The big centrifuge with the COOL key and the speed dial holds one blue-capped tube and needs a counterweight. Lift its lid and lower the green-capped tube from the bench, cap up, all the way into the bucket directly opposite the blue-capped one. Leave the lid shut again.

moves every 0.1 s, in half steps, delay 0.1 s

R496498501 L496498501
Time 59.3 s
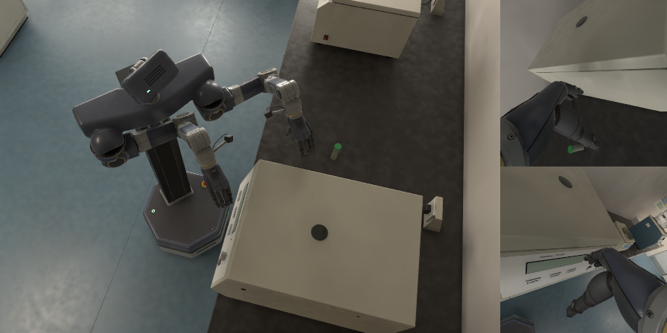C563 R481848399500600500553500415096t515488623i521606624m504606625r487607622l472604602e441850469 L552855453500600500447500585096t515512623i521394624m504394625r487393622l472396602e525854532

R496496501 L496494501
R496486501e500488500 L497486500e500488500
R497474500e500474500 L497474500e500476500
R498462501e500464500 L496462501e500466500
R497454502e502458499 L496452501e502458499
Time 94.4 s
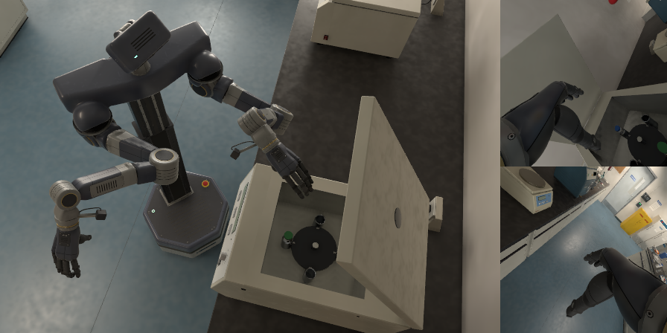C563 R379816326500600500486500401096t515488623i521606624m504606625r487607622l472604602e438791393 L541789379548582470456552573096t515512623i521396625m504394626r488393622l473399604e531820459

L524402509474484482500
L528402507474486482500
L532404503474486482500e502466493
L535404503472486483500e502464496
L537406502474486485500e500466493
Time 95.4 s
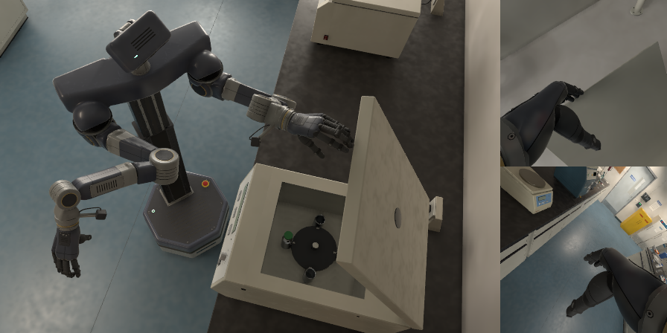C563 R379816327500600500486500401096t515488623i521606624m504606625r487607622l472604602e438791393 L562736379578544456464590526096t515512623i521396625m504397626r490406624l473399604e532799456

L573480480490492493500r497485498e496492491
L586508478496496498500r497470499e499504498
L589530475r496462498e500510500
R520500500 L588542474r496459497e500510500
L581542474r496462494e500506500
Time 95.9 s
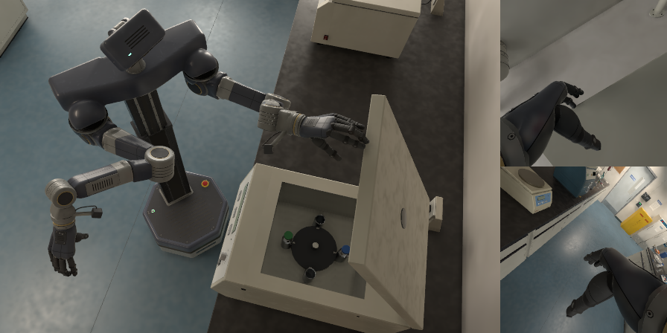C563 R376816328501600500486500401096t515488623i521606624m504606625r487607622l472604602e438791394 L571730375583534456470594516096t515512623i521396625m504394626r489414623l473398604e530797454

L561532481r496467492e500502500
R511500494 L544526489r496468491e501496502
R506498498 L534522492m500508501r497470490
Lm501510502r497470490
R509500498 Lm501513502r497470489
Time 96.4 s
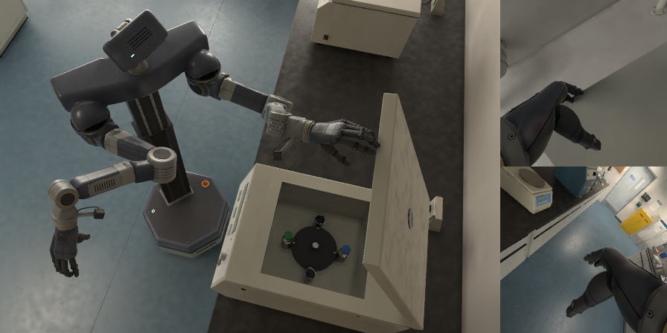C563 R377816327501600500486500401096t515488623i521606624m504606625r487607622l472604602e438791393 L576733373584533456471594515096t515512623i521396625m503385623r487401622l473398604e531799454

Lm502515503r497470489
Lm502517503r498469488
Lm502518503
Lm502520503
Lm501522504r498468487
Lm501523504
Lm501525504r498467487
Lm501526504r498467486
Lm501528504r498466486
Lm501529503
Lm501531503r498466485
Lm501532503r498465485
Lm501534503r498465484
Lm501535503
Lm501536502
Lm501537502
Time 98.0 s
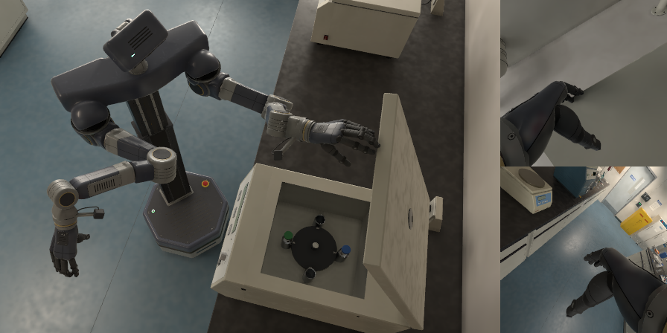C563 R377816327501600500486500401096t515488623i521606624m504606625r487607622l472604602e438791393 L576733373583533456471594515096t515512623i521396625m504387623r488401622l472397603e531798454

Lm502537502
Lm502537501r498465485
Lm501537501
Lm501537501
hold
Lm501538500r497465485
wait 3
Lr497467486
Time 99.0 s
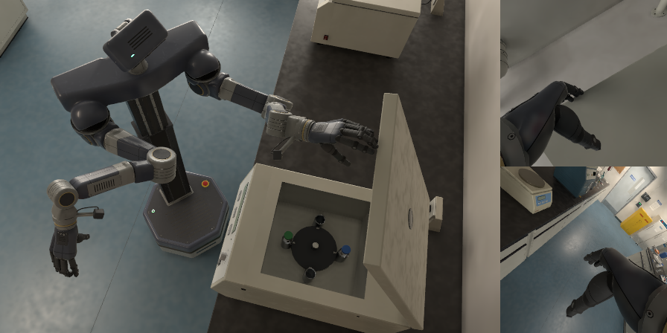C563 R377816327501600500486500401096t515488623i521606624m504606625r487607622l472604602e438791393 L576732373584532455471595514096t515512623i521396625m505392624r488399621l472397603e531798454

Lm500534500
hold
Lr497468486
hold
hold
Lm500533500r497468487
hold
Lm500533501r497469487
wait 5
Lr498469486
hold
hold
Lr498469487
hold
Lr498470487
hold
hold
Lr498470488
L534524495
L526516498
L515506504504500509500r498470487
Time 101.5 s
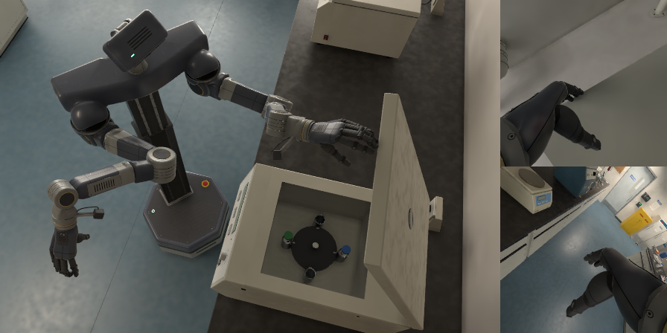C563 R377816327501600500486500401096t515488623i521606624m504606625r487607622l472604602e438791393 L576732373584532456472595515096t515512623i521396625m504392625r488398622l472397603e531799454

L503496508r498468486
L495488514505502506500
L498484514m499527498r499497498
L506478511m499509499r501520510
L516466505m500483501r501522511
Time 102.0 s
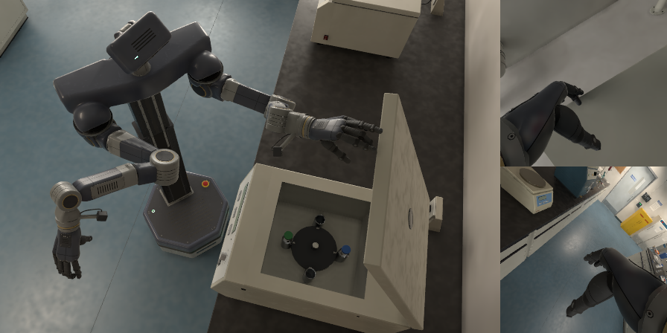C563 R380816326500600500486500401096t515488623i521606624m504606625r487607622l472604602e438791393 L576729374583535456469594516088t515512623i521396625m504422626r486370611l472397603e531795454

L528470497502500503500m500477501r501514506
L541482491m500475501
L553494487501500502500m500466501
L562510483m500457502r500501500
L567524479m500452500
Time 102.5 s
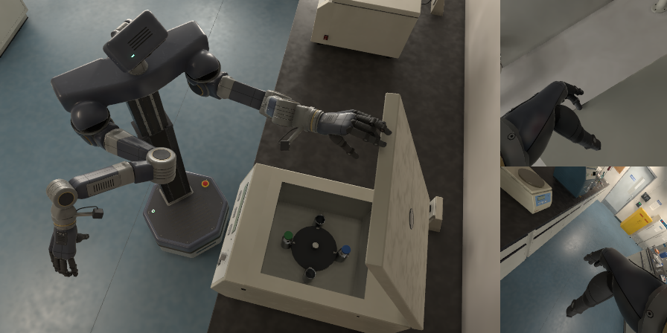C563 R377816327501600500486500401096t515488623i521606624m504606625r487607622l472604602e438791393 L580723373582537456468593517083t515512623i521396625m504432622r487392621l472397603e528789452

R513500498 L566532478m501452498
L562536476m502456496
R509502496 L547530479m502459491
R508502497 Lm503465491
Lr501506502
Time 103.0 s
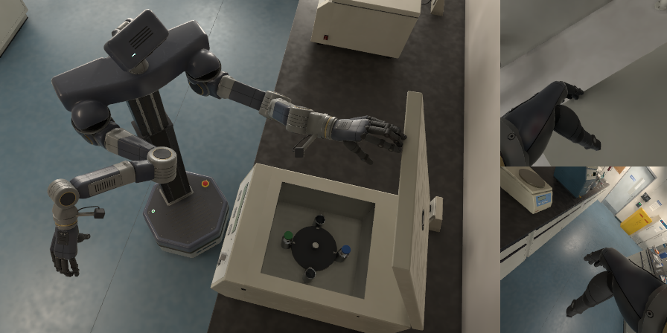C563 R378816327500600500486500401096t515488623i521606624m504606625r487607622l472604602e438791393 L589726371583534456470594515096t515512623i521396625m503399623r486388620l472397603e528790451

Lm504470492r502509503
Lm504471492r502511504
Lr502512504
L523514490m504473493r502514504
Lr503515504
Lm504474493r502516505
Lm503475493r502516505
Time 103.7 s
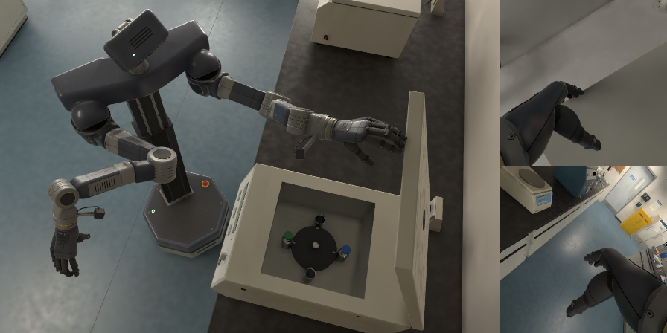C563 R378816327500600500486500401096t515488623i521606624m504606625r487607622l472604602e438791393 L590726370583534456470594515096t515512623i521396625m504394624r488390620l472397603e528790451

Lm503476494r500513503
Lm502477494r501513503
Lm502478494
Lm501478494
Lr500513503
Lm501478495
Lm501479495r500514503
Lm501479495
Lm501479495
hold
Lm501479495
Lr501513502
hold
Lm501479495
hold
hold
Lr502513503
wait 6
Lr502514502
hold
L522518496m500480495
L508520507502500506500
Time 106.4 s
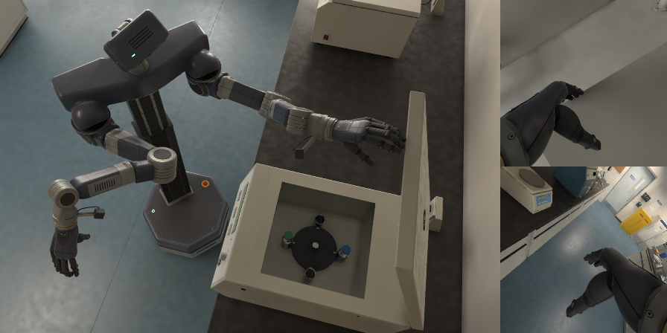C563 R378816327500600500486500401096t515488623i521606624m504606625r487607622l472604602e438791393 L589725370583533456471594516096t515512623i521396625m504394625r488393621l472397603e528790451

L490520517500500503500m500480495e514518519
L476514531500498500500r500510502
L467498545498496497500m499496498r499492499
L475482559496496491500m499514504r498488498
L489472566495494486500m500518504
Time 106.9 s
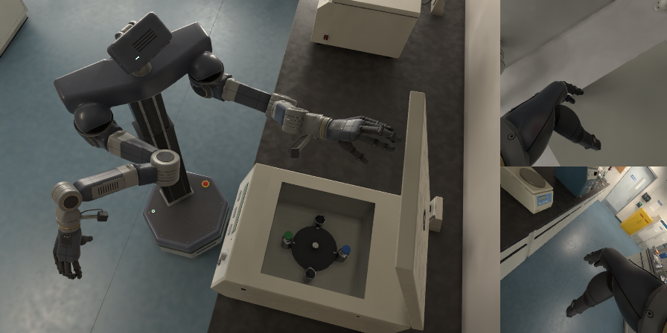C563 R380816326500600500486500401096t515488623i521606624m504606625r487607622l472604602e438791393 L586729375584532457471595515096t515512623i521396625m504375621r489403623l472397603e531795455

L501472564495494486500m500514503
L508476557493494488500
R502502496 L511480544494494489500r500499500
L508486531497496492500
L502492519
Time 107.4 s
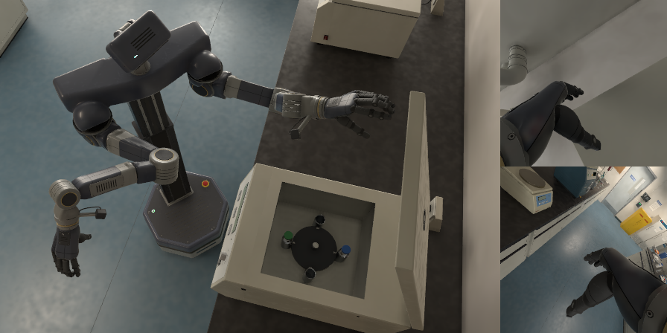C563 R379816327500600500486500401096t515488623i521606624m504606625r487607622l472604602e438791393 L587721391590519460482598508096t515512623i521396625m504393625r487394622l472397603e535798464

R495498504
hold
hold
hold
hold
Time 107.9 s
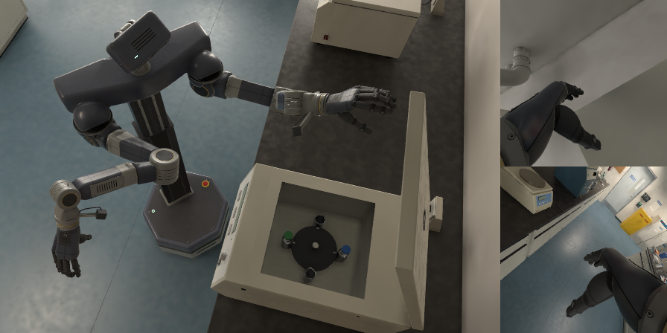C563 R379816327500600500486500401096t515488623i521606624m504606625r487607622l472604602e438791393 L588720393590518461484598507096t515512623i521396625m504393625r487393622l472397603e536799465

hold
L514492502e500488500
L530484503499498498500e500480503
L538480504e498478497
L540480503
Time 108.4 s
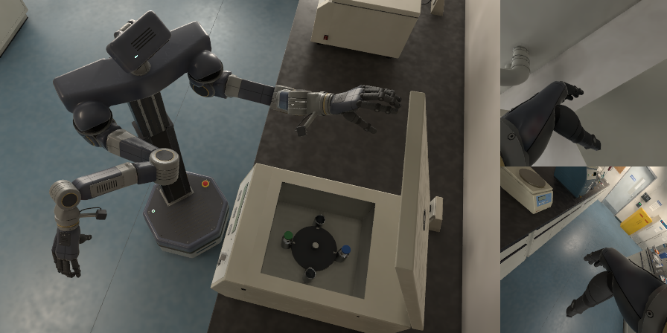C563 R379816327500600500486500401096t515488623i521606624m504606625r487607622l472604602e438791393 L591719393591517461484598507096t515512623i521396625m504393625r487393622l472397603e536797466

L540482500500500500500
L540486500501500502500
L539494498501500504500
L538502497502500506500
L534512495503500508500
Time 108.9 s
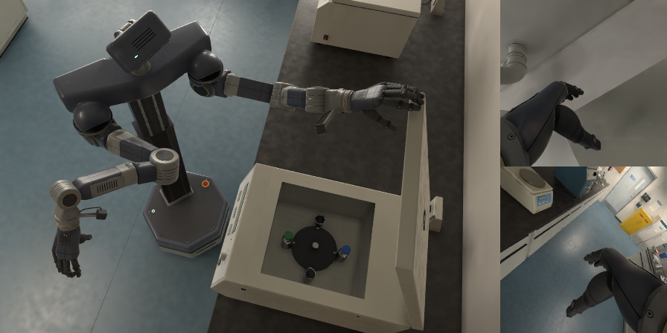C563 R379816327500600500486500401096t515488623i521606624m504606625r487607622l472604602e438791393 L604716392590519462482598507096t515512623i521396625m504393625r487393622l472397603e534790464

L526518495503500508500
L518522494503500508500
L509522496502500506500
L502514499501500504500
hold
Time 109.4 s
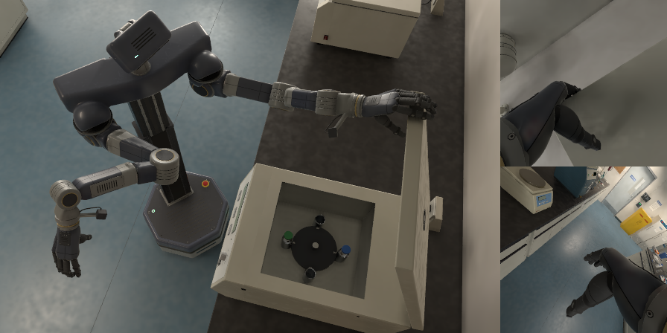C563 R379816327500600500486500401096t515488623i521606624m504606625r487607622l472604602e438791393 L611721390589527462475596510096t515512623i521396625m504393625r487393622l472397603e534789462

hold
Ll499499499
Li500498499
hold
Li500497499
Ll499497498
hold
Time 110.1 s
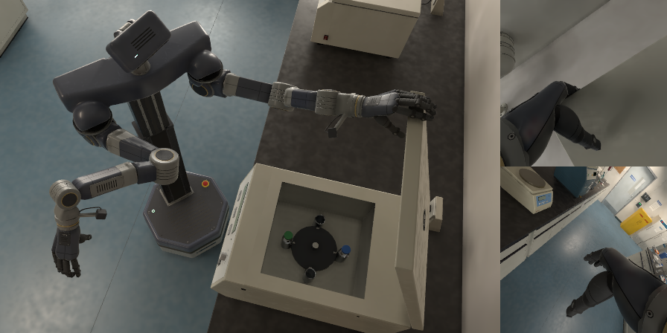C563 R379816327500600500486500401096t515488623i521606624m504606625r487607622l472604602e438791393 L611721390589528463475596511096t515512623i521396625m504393625r487393622l472397603e533789462

Li500499500
Li500501500
Ll500497498
hold
hold
hold
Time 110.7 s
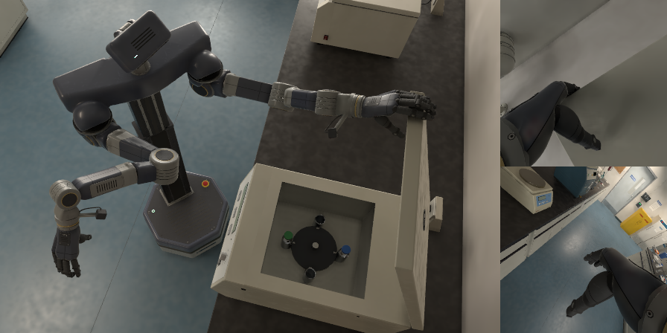C563 R379816327500600500486500401096t515488623i521606624m504606625r487607622l472604602e438791393 L611722390589528463475596511096t515512623i521394624m504393625r487393622l472395602e533789462

Ll499498499
hold
Ll499499499
hold
L497498502
Ll500501501
hold
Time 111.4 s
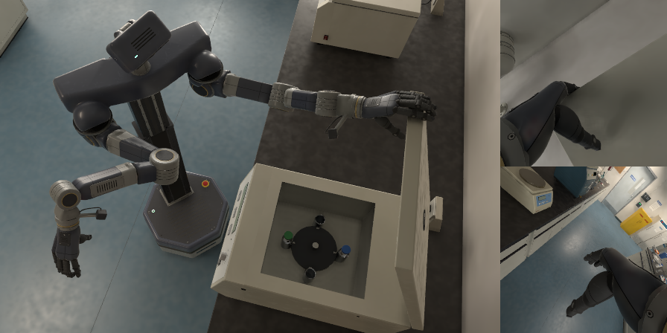C563 R379816327500600500486500401096t515488623i521606624m504606625r487607622l472604602e438791393 L611722390589528463474596511096t515512623i521394624m504393625r487393622l471394601e534789462

Ll501502502
hold
R497500500 Ll501502501
hold
L494504502500500500500l500501501
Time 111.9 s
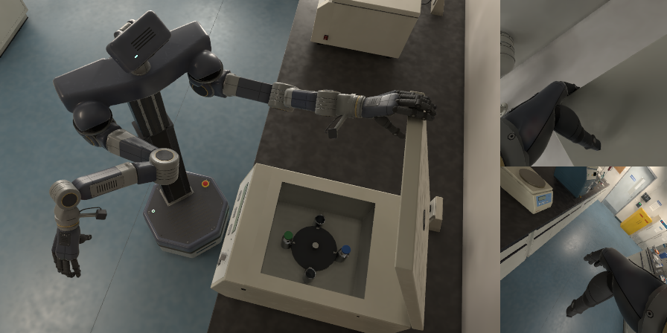C563 R379816327500600500486500401096t515488623i521606624m504606625r487607622l472604602e438791393 L611722390588528463474596511096t515512623i521394624m504393625r487393622l472396602e534789462

L488514504501500504500
L479522506503500508500
L468530507503500510500l500503502
L458536507502500509500i500503501
L450538507502498509500l500505503e507534512
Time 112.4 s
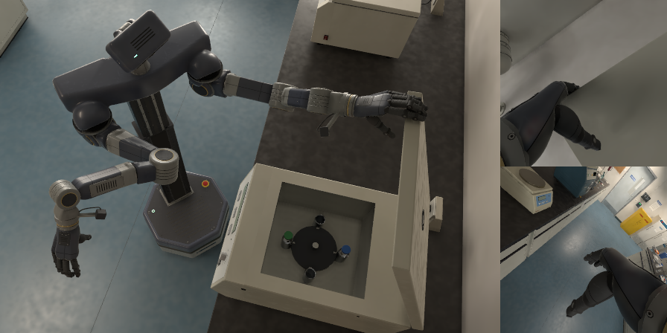C563 R379816327500600500486500401096t515488623i521606624m504606625r487607622l472604602e438791393 L606724391587532463471595513096t515512623i521390622m504392625r487392621l472393601e534791463

L446542505502498509500i500508503e507530512
L441546505500500507500i500509504m500503501r501503501l500505503
L437552503502500506500i500511504m500504501r501504501
L437556500502500506500i500513505m500505501r501505501
L436560495503502508500i501514505m501506501
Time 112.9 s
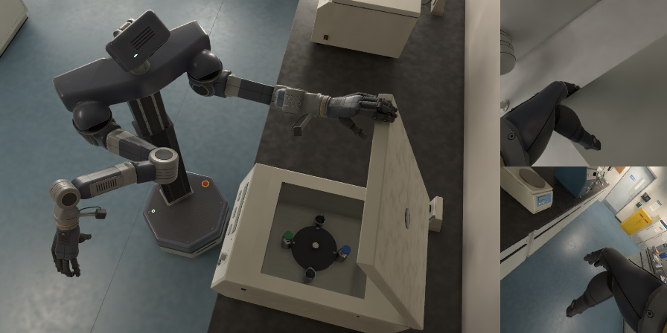C563 R378816327500600500486500401096t515488623i521606624m504606625r487607622l472604602e438791393 L588733395586535464467594514096t515512623i520388621m503391625r487390621l471396603e536800467

L436566491i501515505r501506502
R502502496 L438572487504502509500i502516505m501506501l501502501
L438576484i502517505l502502501e495538496
L441578485506502508500i502517505m500502500r501504501l502501501e494536499
L442578486i502516505m500498500e493538498
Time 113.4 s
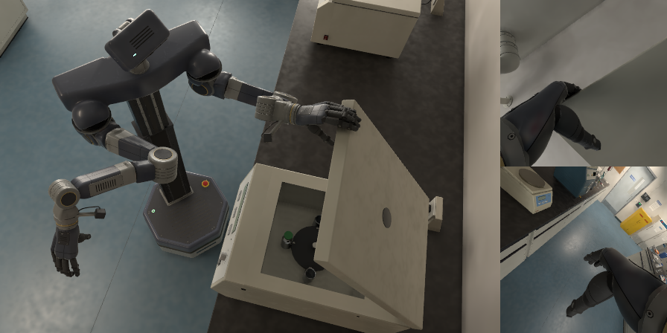C563 R378816327500600500486500401096t515488623i521606624m504606625r487607622l472604602e438791393 L568746396585536462466593514096t515512623i520392623m504397626r488396622l472396603e536811467

L445578487506502508500i502517505m500497500r500498499
L446578488r499496499
L442570493502502503500i501506501l499498499
L435564497i500496499l499496498
L433562498501502502500i499488497e487534492
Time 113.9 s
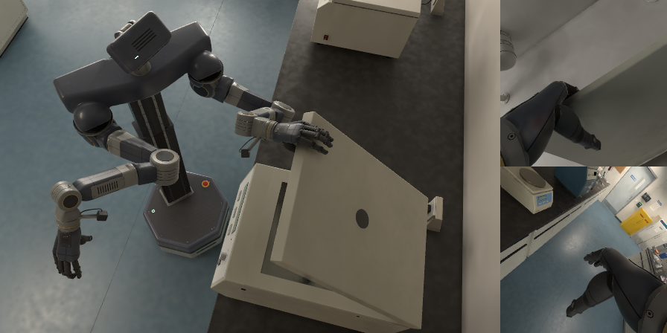C563 R379816326500600500486500401096t515488623i521606624m504606625r487607622l472604602e438791393 L555765393583540462464592516095t515512623i522409628m504394626r487393622l473399604e533822465

L436562495500504500500i499487497l499498499
L444564492
L450566490500502500500i500496499
L454566489
L457566490500502500500e481536502
